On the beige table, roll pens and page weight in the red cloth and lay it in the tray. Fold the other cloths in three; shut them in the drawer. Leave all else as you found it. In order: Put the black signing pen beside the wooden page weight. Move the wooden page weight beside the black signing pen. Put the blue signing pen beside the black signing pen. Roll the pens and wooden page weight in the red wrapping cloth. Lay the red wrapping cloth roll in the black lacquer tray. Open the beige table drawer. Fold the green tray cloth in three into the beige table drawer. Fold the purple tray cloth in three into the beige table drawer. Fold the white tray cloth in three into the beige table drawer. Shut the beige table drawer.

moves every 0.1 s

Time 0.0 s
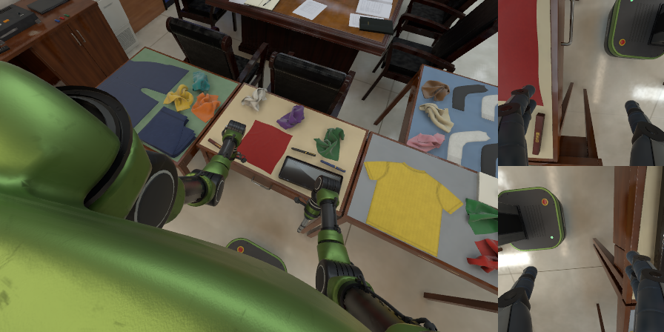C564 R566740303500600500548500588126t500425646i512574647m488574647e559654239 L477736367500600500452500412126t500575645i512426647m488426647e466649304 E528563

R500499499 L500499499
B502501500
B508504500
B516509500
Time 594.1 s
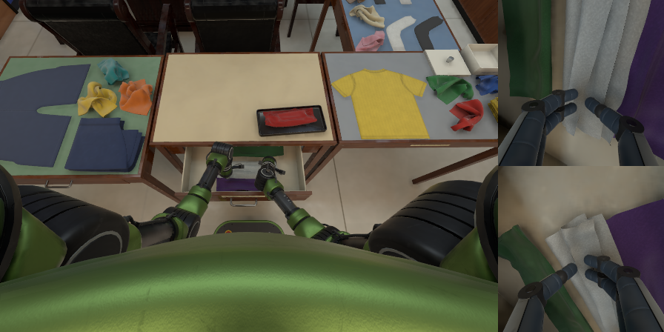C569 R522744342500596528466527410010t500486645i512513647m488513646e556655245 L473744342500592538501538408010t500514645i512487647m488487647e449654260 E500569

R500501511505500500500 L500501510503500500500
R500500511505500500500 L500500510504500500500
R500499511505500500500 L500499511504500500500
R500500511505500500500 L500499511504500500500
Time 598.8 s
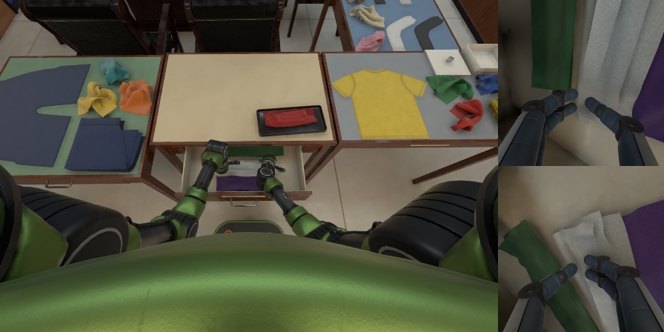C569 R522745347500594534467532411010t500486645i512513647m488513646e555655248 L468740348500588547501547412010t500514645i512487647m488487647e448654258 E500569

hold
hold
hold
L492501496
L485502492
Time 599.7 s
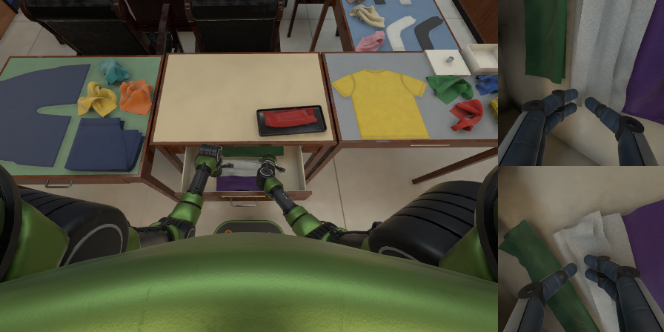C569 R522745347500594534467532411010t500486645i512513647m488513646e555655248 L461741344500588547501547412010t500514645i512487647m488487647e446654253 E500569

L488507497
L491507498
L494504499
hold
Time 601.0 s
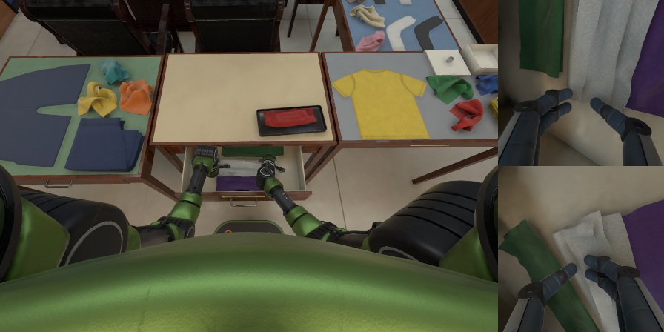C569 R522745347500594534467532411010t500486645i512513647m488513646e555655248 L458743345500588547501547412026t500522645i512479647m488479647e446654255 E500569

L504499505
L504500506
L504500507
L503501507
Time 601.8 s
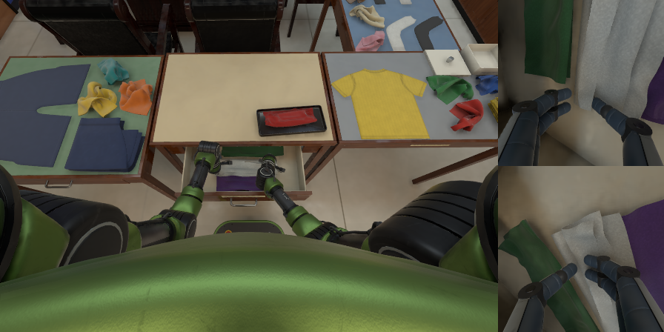C569 R522745347500594534467532411010t500486645i512513647m488513646e555655248 L459744350500588547501547412028t500523645i512478647m488478647e447654260 E500569

L501499508
hold
L500499503
hold
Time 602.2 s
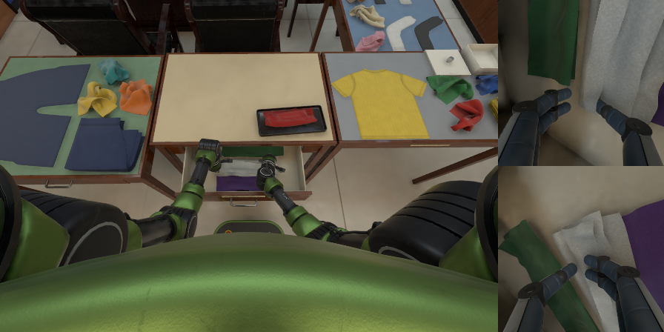C569 R522745347500594534467532411010t500486645i512513647m488513646e555655248 L460744352500588547501547412028t500523645i512478647m488478647e447653262 E500569

hold
hold
Lt500495500i500505500m500505500
L500500498
L500500497t500495500i500505500m500505500
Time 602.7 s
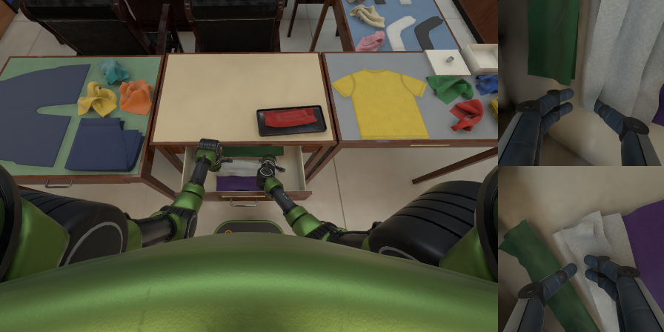C569 R522745347500594534467532411010t500486645i512513647m488513646e555655248 L460744352500588547501547412020t500519645i512482647m488482647e447653262 E500569

Lt500495500i500505500m500505500
L501500497t500495500i500505500m500505500
Lt500495500i500505500m500505500
L501500497t500499500i500501500m500501500
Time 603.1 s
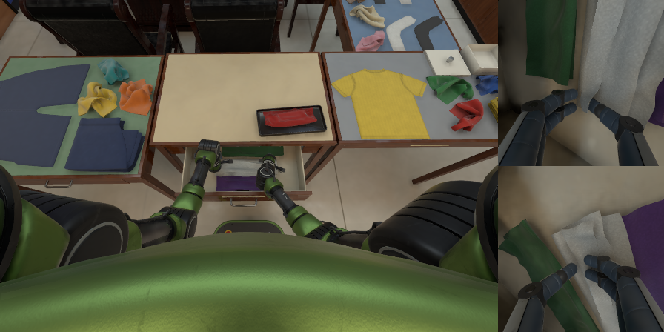C569 R522745347500594534467532411010t500486645i512513647m488513646e555655248 L460744351500588547501547412009t500513645i512487647m488487647e447654261 E500569

Lt500496499i500504499m500504499
L500500497t500498500i500503500m500503500
Lt500496499i500504499m500504499
Lt500498500i500502500m500503500
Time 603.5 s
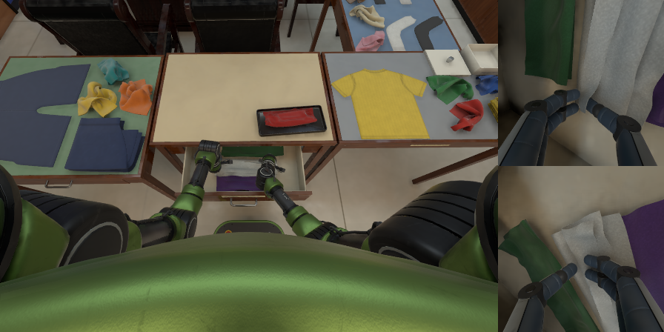C569 R522745347500594534467532411010t500486645i512513647m488513646e555655248 L460744351500588547501547412003t500510645i512491646m488491646e447654261 E500569

L500499498t500496500i500504500m500505500
hold
Lt500496500i500504500m500505500
Lt500496500i500505500m500505500
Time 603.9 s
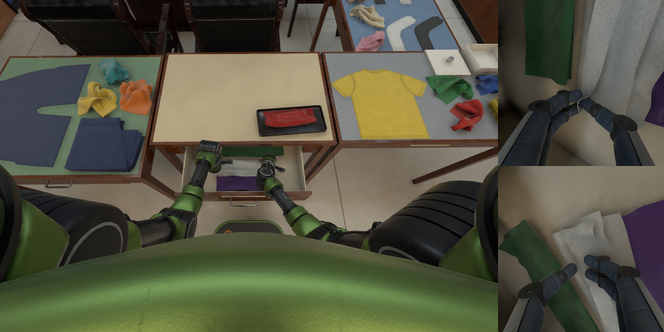C569 R522745347500594534467532411010t500486645i512513647m488513646e555655248 L460744350500588547501547412000t500507645i512494647m488495647e447654261 E500569

Lt500496500i500505500m500505500
Lt500495500i500506500
Lt500495498i500504498m500505498
Lt500489495i500509496m500510496
Lt500484492i500513494m500514494
Lt500484492i500513494m500514494
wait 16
L501498502502500500500
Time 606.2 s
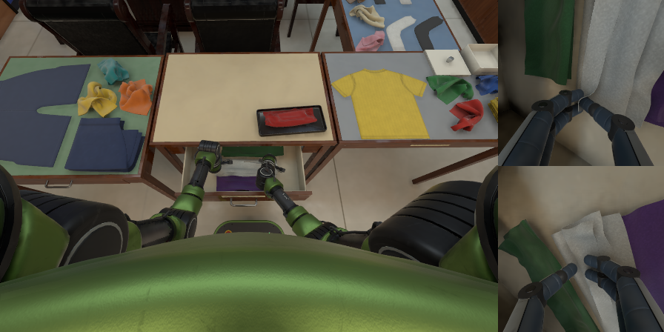C569 R522745347500594534467532411010t500486645i512513647m488513646e555655248 L460744350500588547501547412000t500506646i512496648m488498648e447654261 E500569

L501496505503500500500
L501495507504500500500
L501495508505500500500
L501497508505500500500
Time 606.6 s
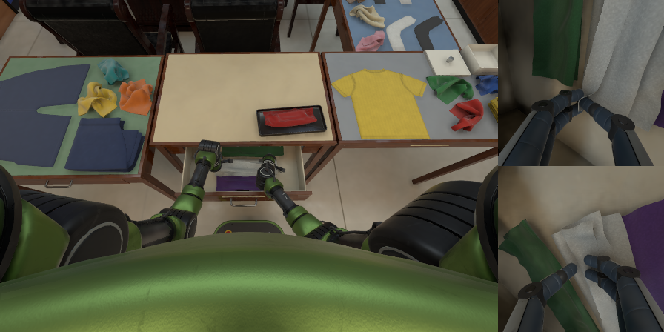C569 R522745347500594534467532411010t500486645i512513647m488513646e555655248 L460743353500586551501551414000t500506646i512496648m488498648e447654260 E500569

L501498508505500500500
L501500508506500500500
L501501509506500500500
L502502509506500501500
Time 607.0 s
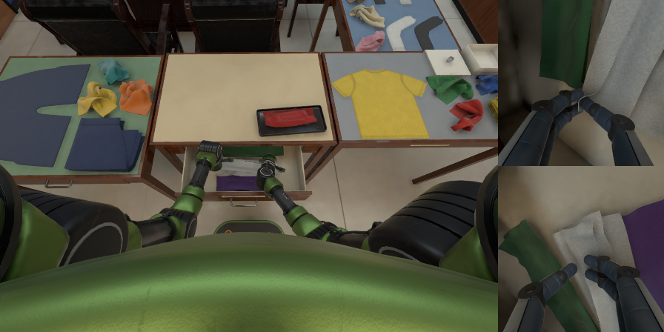C569 R522745347500594534467532411010t500486645i512513647m488513646e555655248 L460743356500583556501556417000t500506646i512496648m488498648e447654260 E500569

L502502508505500501500
hold
L501500503
hold
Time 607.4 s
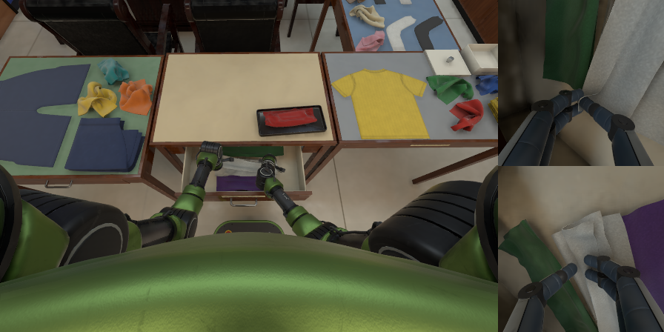C569 R522745347500594534467532411010t500486645i512513647m488513646e555655248 L461744358499581559500559419000t500506646i512496648m488498648e447654261 E500569

L500499500
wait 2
L499498495498500500500
L499496491496500500500
L499494487495500500500
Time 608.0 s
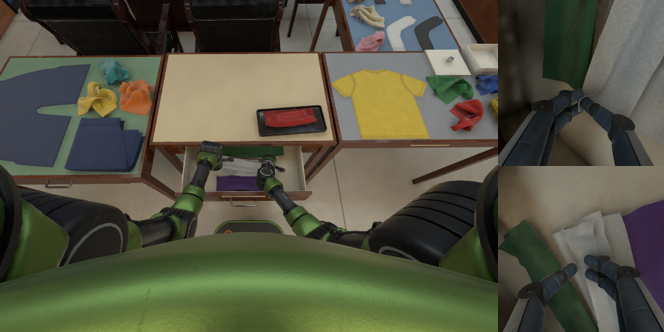C569 R522745347500594534467532411010t500486645i512513647m488513646e555655248 L461743357499582558500558418000t500506646i512496648m488498648e447654261 E500569

L499493486495500500500
L499493486494500500500
L499493487494500500500
L499492488494500500500
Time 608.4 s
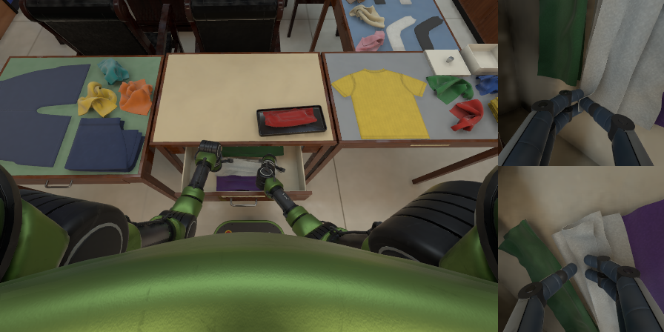C569 R522745347500594534467532411010t500486645i512513647m488513646e555655248 L460741353499585552500552415000t500506646i512496648m488498648e447654259 E500569

L500490489494500500500
L501489489494500500500
L501488490494500500500
L501489490494500500500
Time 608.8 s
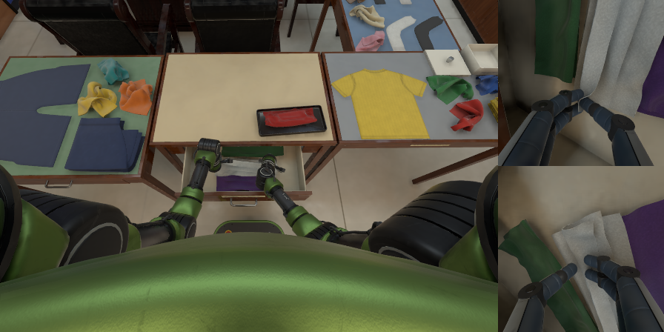C569 R522745347500594534467532411010t500486645i512513647m488513646e555655248 L460738349499589547500547411000t500506646i512496648m488498648e447654257 E500569

L501488490494500500500
L502488490494500500500
L502488490494500500500
hold
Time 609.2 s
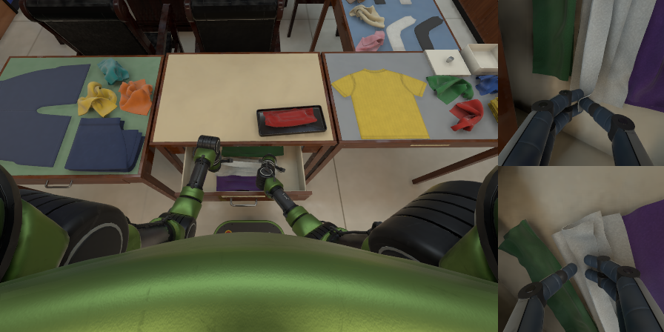C569 R522745347500594534467532411010t500486645i512513647m488513646e555655248 L461734346499591540500540409000t500506646i512496648m488498648e447654257 E500569

hold
L500498498499500500500
hold
hold
